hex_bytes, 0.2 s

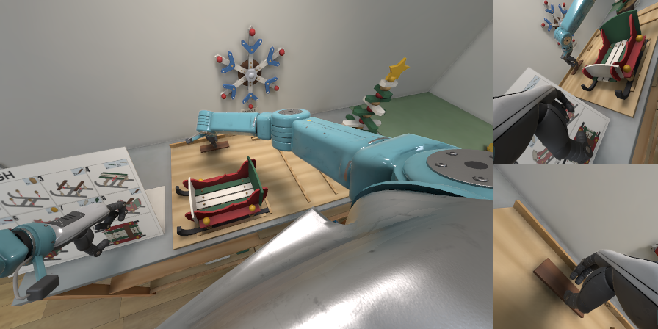R -148 544 552, 13 99 3, -26 0 97, 25, tips 16 32 122, 23 71 124, 6 71 124. L -329 429 122, 1 100 0, -18 0 -98, 27, tips 16 -18 107, 16 -76 108, 6 -43 74. Base. Head -35 52. Camera 595, 0 79 62, 100 0 0

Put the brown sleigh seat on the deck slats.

81183C80680690C81A82F7F376B82180383E80D800840810800800800800800800B84800800800800800800800800800800800800800800
